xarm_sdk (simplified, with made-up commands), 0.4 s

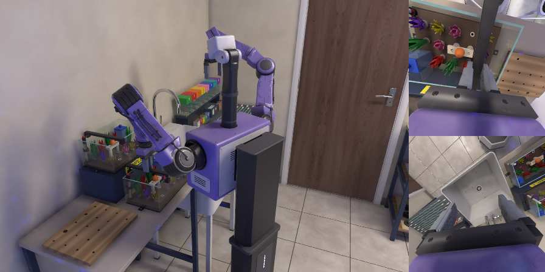R 474 -348 538, 0 0 -100, 0 100 0, 94. L 434 154 169, 0 0 -100, -39 92 0, 21. Base. Camera -699 858 929, 66 -63 -41, -70 -72 -1
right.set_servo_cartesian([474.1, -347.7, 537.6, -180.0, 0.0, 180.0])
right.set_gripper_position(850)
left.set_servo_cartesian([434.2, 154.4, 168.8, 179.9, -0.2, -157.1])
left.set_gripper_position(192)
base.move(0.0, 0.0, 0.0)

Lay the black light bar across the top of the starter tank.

right.set_servo_cartesian([473.4, -347.4, 537.8, -180.0, 0.0, 180.0])
left.set_servo_cartesian([433.9, 153.9, 167.3, 180.1, -0.3, -157.5])
left.set_gripper_position(140)
base.move(0.1, 0.0, 0.0)
